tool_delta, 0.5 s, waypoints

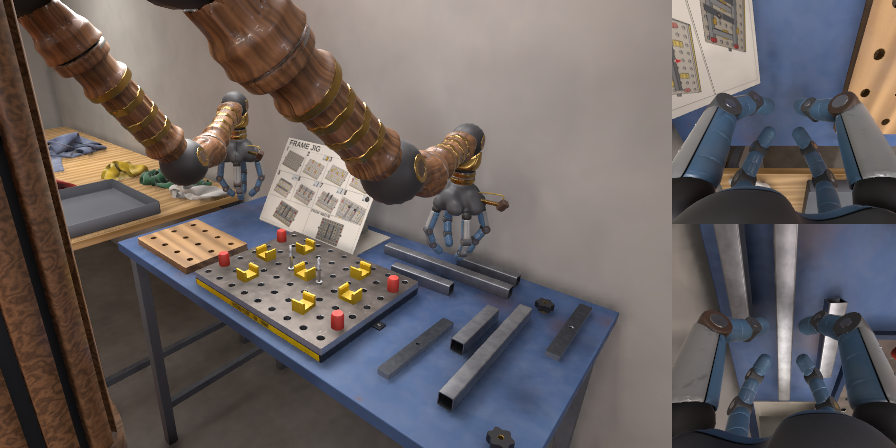R 316 518 1059, 0 100 -1, -100 0 -8, 59, tips 0 -40 179, 40 0 179, 0 40 179, -40 0 179. L -308 492 1414, 0 100 0, 5 0 -100, 42, tips 0 31 179, 31 0 179, 0 -30 179, -31 0 179. Base. Camera 1454, 0 39 92, 100 -1 0

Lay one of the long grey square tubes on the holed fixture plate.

R483518503500499501501t500500500i500500500m500500500r500500500 L500500500500500500501t500500500i500500500m500500500r500500500 B500500500
